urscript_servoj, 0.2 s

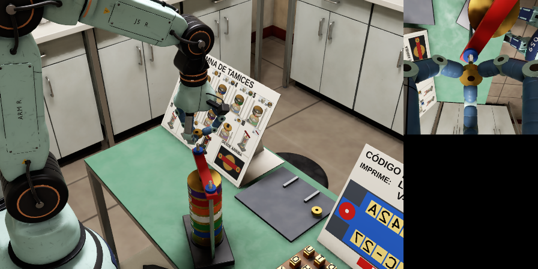R joints 11 -2 117 1 60 -166, 360 -68 292, 0 0 -100, -91 42 0, 21, tips 0 -18 131, 16 9 132, -16 9 132. Torso joints 321. Base. Camera -131 -763 922, 47 65 -59, 79 -61 -4
servoj([0.1913, -0.0281, 2.0500, 0.0125, 1.0496, -2.9031])
rq_move(217)
set_thumb([0.000, -0.018, 0.131])
set_index([0.016, 0.009, 0.132])
set_middle([-0.016, 0.009, 0.132])
set_torso([0.321])
set_base([0.000, 0.000, 0.0000])

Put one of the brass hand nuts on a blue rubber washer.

servoj([0.1907, -0.0135, 2.0775, 0.0129, 1.0067, -2.9028])
rq_move(244)
set_thumb([0.000, -0.014, 0.128])
set_index([0.007, 0.005, 0.126])
set_middle([-0.008, 0.005, 0.126])
set_base([0.000, 0.000, -0.0001])
